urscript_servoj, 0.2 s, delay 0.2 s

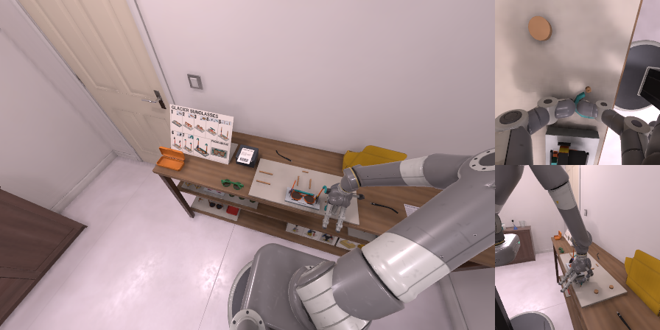R joints 46 48 35 119 -66 36 -162, 496 -125 22, 0 0 -100, -100 -6 0, 1, tips 0 -15 159, 30 125 157, 0 9 161, -30 122 160. Torso joints 857. Base. Camera 11 179 869, 58 18 -80, 30 -96 0
servoj([0.8076, 0.8455, 0.6054, 2.0783, -1.1468, 0.6228, -2.8194])
rq_move(254)
set_thumb([0.000, -0.015, 0.159])
set_index([0.030, 0.125, 0.157])
set_middle([0.000, 0.009, 0.161])
set_ring([-0.030, 0.122, 0.160])
set_torso([0.857])
set_base([0.000, 0.000, 0.0000])

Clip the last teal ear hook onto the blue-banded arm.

servoj([0.8126, 0.8392, 0.6114, 2.0809, -1.1417, 0.6278, -2.8262])
rq_move(255)
set_thumb([0.000, -0.010, 0.155])
set_index([0.030, 0.113, 0.166])
set_middle([0.000, -0.002, 0.154])
set_ring([-0.030, 0.112, 0.168])
set_base([0.000, 0.000, -0.0003])
